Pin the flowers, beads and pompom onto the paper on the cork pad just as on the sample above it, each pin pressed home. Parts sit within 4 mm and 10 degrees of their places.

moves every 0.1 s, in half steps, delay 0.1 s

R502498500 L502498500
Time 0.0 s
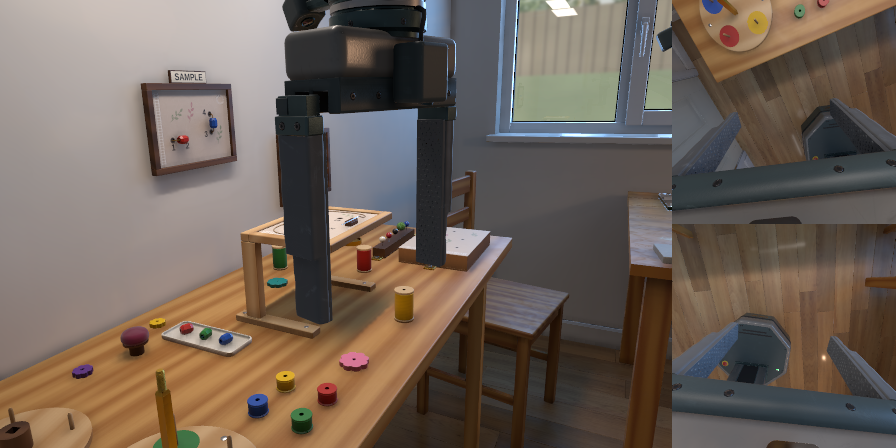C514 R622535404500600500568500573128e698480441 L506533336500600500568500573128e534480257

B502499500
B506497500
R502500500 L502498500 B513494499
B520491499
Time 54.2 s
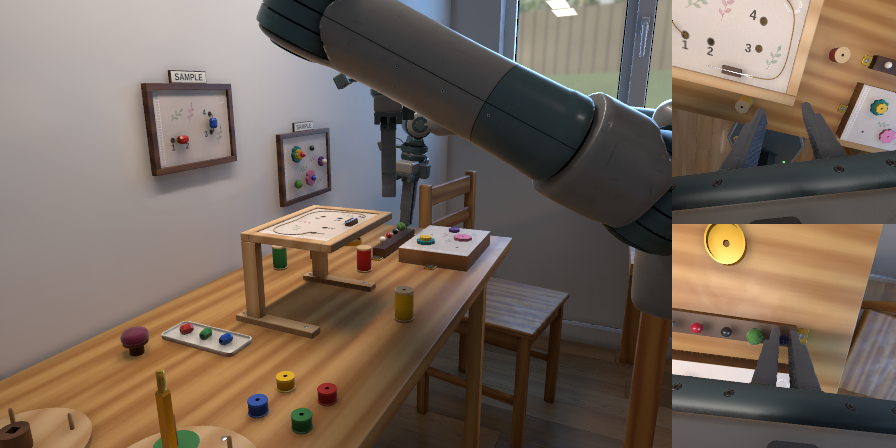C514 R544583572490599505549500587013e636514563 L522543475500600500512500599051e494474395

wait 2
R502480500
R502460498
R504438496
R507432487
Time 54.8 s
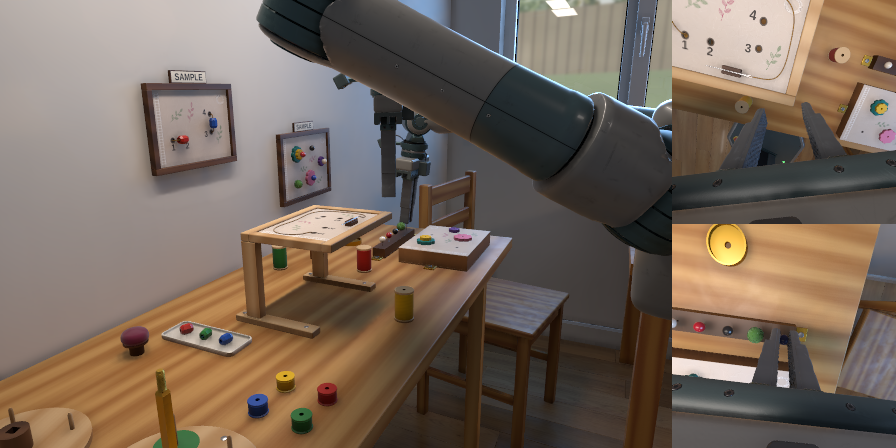C514 R544582572490599505549500587012e636513563 L522543475500600500512500599051e494474395

R512442477
R516460469
R514478475
R509490483
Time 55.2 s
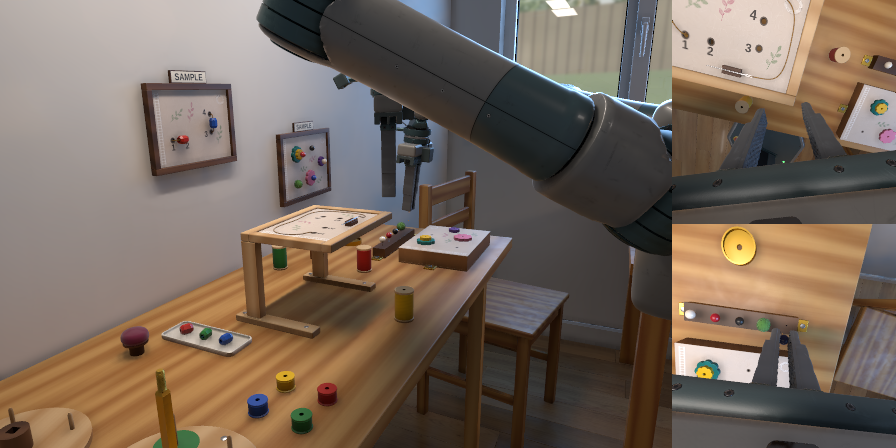C514 R545572569490599505549500587012e637508563 L522543475500600500512500599051e494474395

hold
hold
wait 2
R517496481e506490502
R533494462
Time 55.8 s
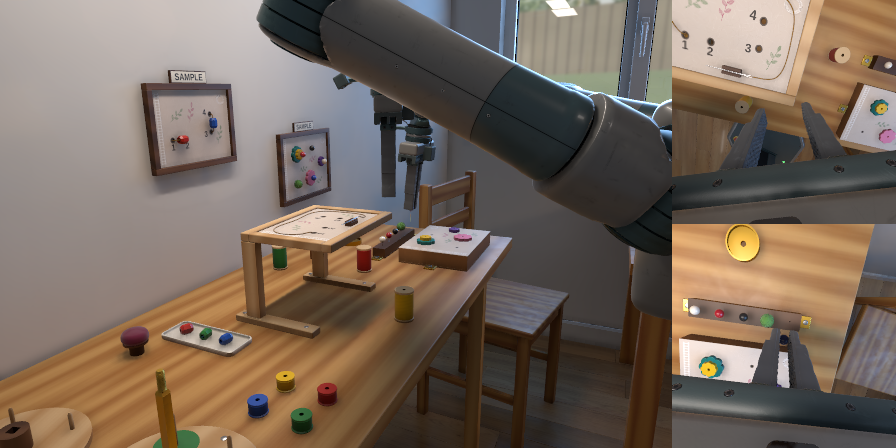C514 R546572568490599505549500587012e638507563 L522543475500600500512500599051e494474395

R557492434
R576488412
R587488397
R593488393
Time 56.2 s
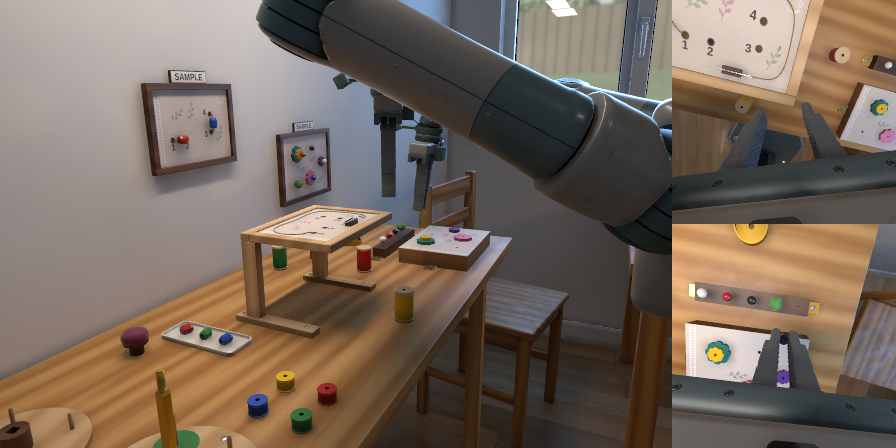C514 R551571562490599506549500587012e644505564 L522543475500600500512500599051e494474395

R592490391
R587494397e544486505
R570506417
R550518442
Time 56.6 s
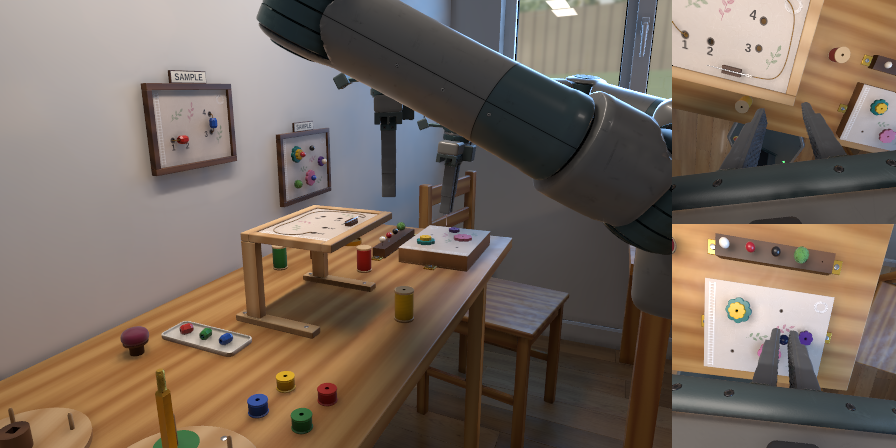C514 R565569546490599506549500587012e654503566 L522543475500600500512500599051e494474395

R528518466
hold
hold
hold
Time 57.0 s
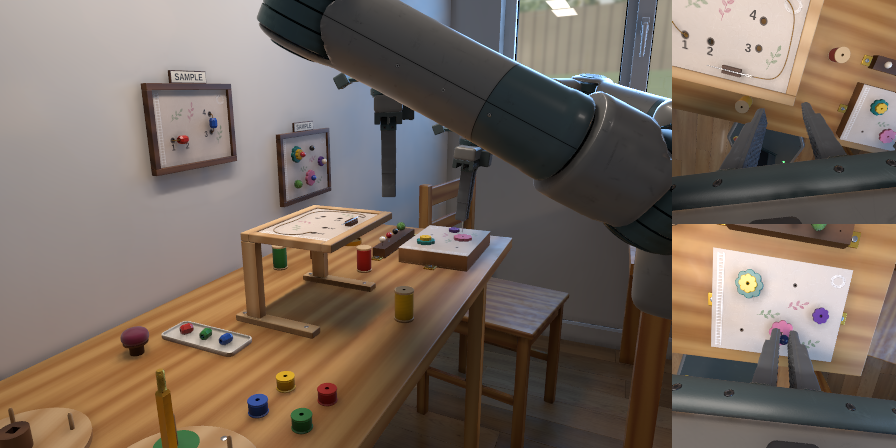C514 R572572537490599505549500587012e657503567 L522543475500600500512500599051e494474395

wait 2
R502498500
R502502500
R502504500
R502508500
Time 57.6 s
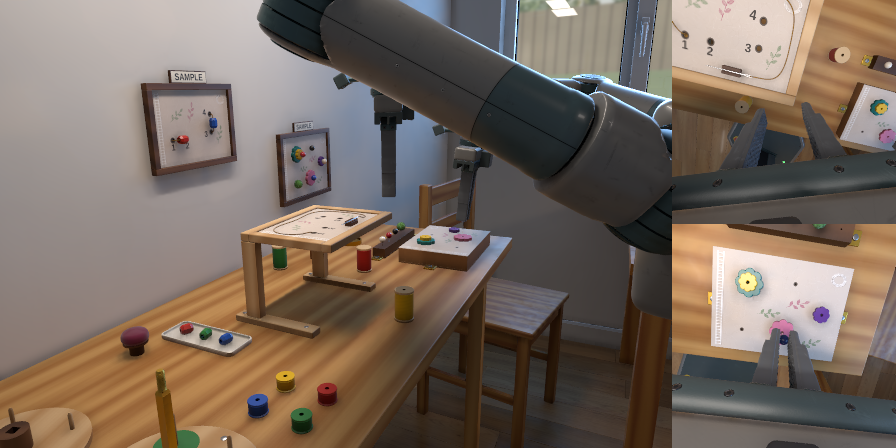C514 R573572537490599505549500587012e657503567 L522543475500600500512500599051e494474395

R502510498
R502512498
R502512498
R500512500
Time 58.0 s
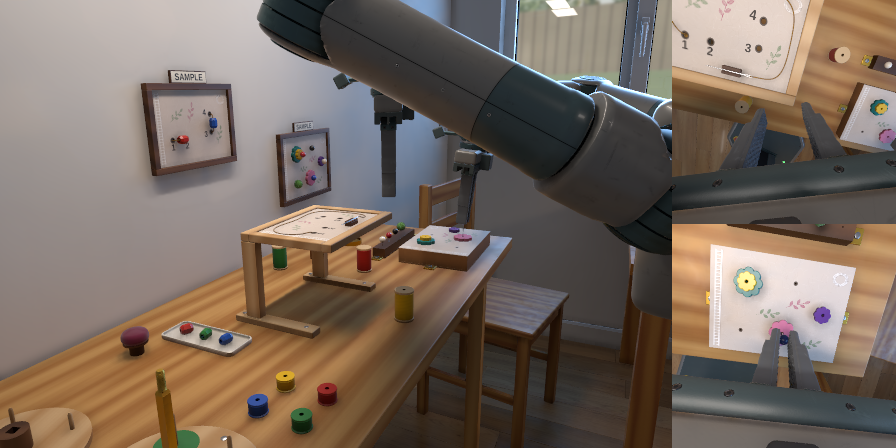C514 R573574537490599505549500587012e657504567 L522543475500600500512500599051e494474395

R500512500
R502512498
R502512498
hold
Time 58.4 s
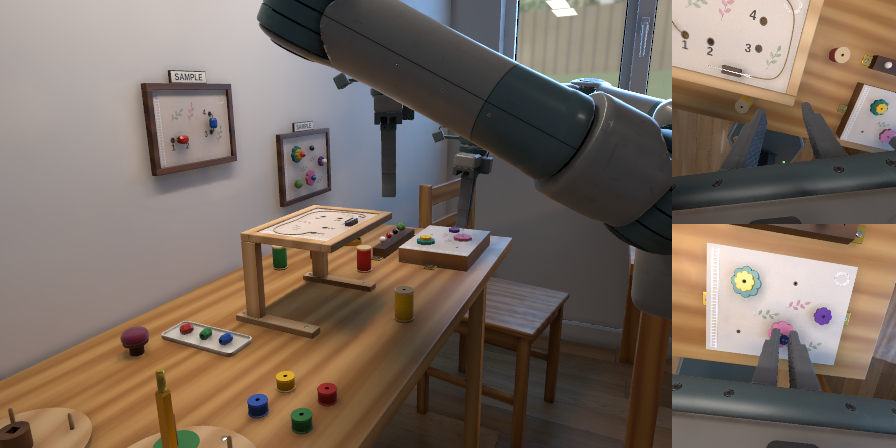C514 R573576537491599505549500587012e657505567 L522543475500600500512500599051e494474395

hold
hold
hold
R502510496
R502520496
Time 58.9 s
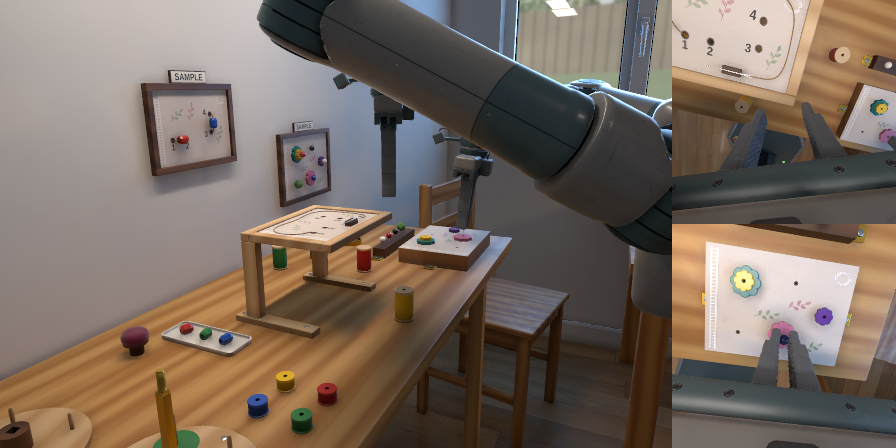C514 R573577537490599505549500587012e657506567 L522543475500600500512500599051e494474395

R500530494
R500534494
R500532494
hold
